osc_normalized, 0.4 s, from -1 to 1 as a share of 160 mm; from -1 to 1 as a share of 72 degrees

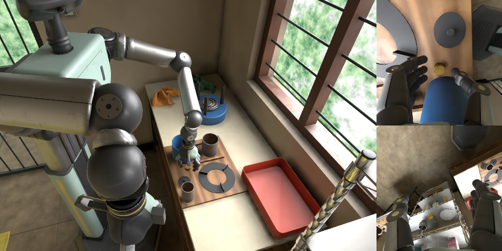R 434 -514 585, 0 0 -100, 0 100 0, 126, tips 0 -75 145, 23 74 147, 0 74 147, -23 74 147. L 457 96 58, 0 -1 -100, -100 -9 0, 49, tips 0 34 145, 23 -32 147, 0 -32 147, -23 -32 147. Base. Camera 551 -708 1089, -9 73 -68, 99 12 1

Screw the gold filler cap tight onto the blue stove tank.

[0.000, 0.000, 0.000, 0.000, 0.000, 0.000, -1.00, 0.000, 0.000, 0.000, 0.000, 0.000, 0.000, 0.000, 0.000, 0.000, 0.000, 0.000, 0.000, -0.013, 0.023, -0.119, 0.001, 0.001, 0.021, 0.68, 0.000, -0.084, 0.001, 0.000, 0.091, 0.000, 0.000, 0.089, 0.000, 0.000, 0.089, 0.000, 0.000, 0.000, 0.000]
